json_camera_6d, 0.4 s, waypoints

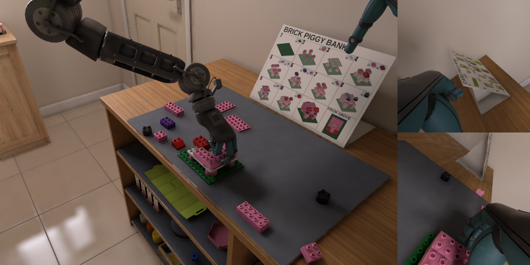R 63 63 860, 1 83 56, 60 45 -67, 30, tips 15 21 124, 24 66 126, 6 66 125, -10 43 56. L 316 -131 538, 1 82 58, -60 -45 66, 96, tips 15 12 123, 21 -106 124, 4 -106 125, -13 -107 122. Base. Camera 614, -1 -82 -58
{"right": {"position": [0.063, 0.063, 0.860], "rotation": [0.803, -0.342, 0.489, 0.596, 0.446, -0.667], "gripper": 0.030, "thumb": [0.015, 0.021, 0.124], "index": [0.024, 0.066, 0.126], "middle": [0.006, 0.066, 0.125], "ring": [-0.010, 0.043, 0.056]}, "left": {"position": [0.316, -0.131, 0.538], "rotation": [-0.797, 0.357, -0.488, -0.604, -0.453, 0.655], "gripper": 0.096, "thumb": [0.015, 0.012, 0.123], "index": [0.021, -0.106, 0.124], "middle": [0.004, -0.106, 0.125], "ring": [-0.013, -0.107, 0.122]}, "base": [0.000, 0.000, 0.000]}

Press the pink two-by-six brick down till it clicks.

{"right": {"position": [0.063, 0.051, 0.851], "rotation": [0.797, -0.336, 0.502, 0.603, 0.441, -0.664], "gripper": 0.077, "thumb": [0.015, 0.001, 0.124], "index": [0.024, 0.093, 0.126], "middle": [0.006, 0.093, 0.125], "ring": [-0.010, 0.041, 0.063]}, "left": {"position": [0.316, -0.131, 0.538], "rotation": [-0.797, 0.357, -0.488, -0.604, -0.453, 0.655], "gripper": 0.096, "thumb": [0.015, 0.012, 0.123], "index": [0.021, -0.106, 0.124], "middle": [0.004, -0.106, 0.125], "ring": [-0.013, -0.107, 0.122]}, "base": [0.000, 0.000, 0.000]}
